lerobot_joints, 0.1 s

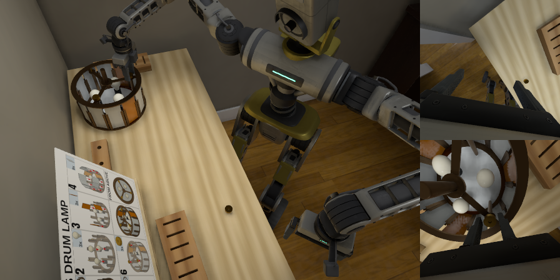R joints 65 117 -81 104 -82 74 -124, 211 -577 159, 0 0 -100, -93 -36 0, 35. L joints 123 51 -124 97 -71 81 -134, 460 280 242, 0 0 -100, 13 -99 1, 110. Torso joints 457. Base. Camera 785 169 969, -50 -30 -81, -56 83 4
{"right_j1.pos": 64.6, "right_j2.pos": 117.2, "right_j3.pos": -80.9, "right_j4.pos": 104.4, "right_j5.pos": -82.0, "right_j6.pos": 73.9, "right_j7.pos": -124.2, "right_grip.pos": 32, "left_j1.pos": 123.0, "left_j2.pos": 51.0, "left_j3.pos": -124.0, "left_j4.pos": 96.9, "left_j5.pos": -70.6, "left_j6.pos": 80.6, "left_j7.pos": -134.0, "left_grip.pos": 100, "t1.pos": 457.1, "forward.pos": 0.0, "left.pos": 0.0, "turn_left.pos": 0.0}

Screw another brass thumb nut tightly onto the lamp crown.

{"right_j1.pos": 66.8, "right_j2.pos": 116.9, "right_j3.pos": -82.2, "right_j4.pos": 104.3, "right_j5.pos": -82.8, "right_j6.pos": 74.9, "right_j7.pos": -144.9, "right_grip.pos": 32, "left_j1.pos": 122.9, "left_j2.pos": 51.0, "left_j3.pos": -124.1, "left_j4.pos": 97.0, "left_j5.pos": -70.6, "left_j6.pos": 80.5, "left_j7.pos": -134.0, "left_grip.pos": 100, "t1.pos": 457.8, "forward.pos": 0.0, "left.pos": 0.0, "turn_left.pos": 0.0}
